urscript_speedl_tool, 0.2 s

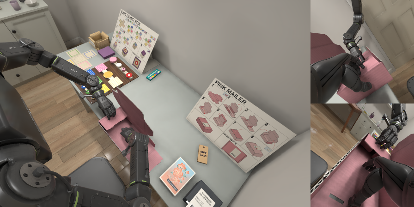R -109 846 335, -1 100 3, -63 -3 77, 81, tips 12 -11 102, 18 89 104, 2 90 105, -10 90 102, -23 87 86. L -225 791 450, 17 92 -35, -64 37 67, 33, tips 13 -13 105, 18 -66 105, 4 -50 93, -10 -67 102, -23 -69 92. Base. Camera 858, 4 82 57, 100 -5 0

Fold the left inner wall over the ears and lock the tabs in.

speedl(in_tool([0.004, -0.002, -0.002, 0.00, -0.01, 0.00]), a=5) # right
rq_move(26) # right
set_thumb([0.000, 0.000, 0.000]) # right
set_index([0.000, 0.000, 0.000]) # right
set_middle([0.000, 0.000, 0.000]) # right
set_ring([0.000, 0.000, 0.000]) # right
set_little([0.000, 0.000, 0.000]) # right
speedl(in_tool([-0.002, 0.019, 0.039, -0.65, 0.00, -0.12]), a=5) # left
rq_move(114) # left
set_thumb([0.000, 0.000, 0.000]) # left
set_index([0.000, 0.000, 0.000]) # left
set_middle([-0.003, -0.032, 0.004]) # left
set_ring([0.000, 0.000, 0.000]) # left
set_little([0.000, 0.000, 0.000]) # left
set_base([0.000, 0.000, 0.00])
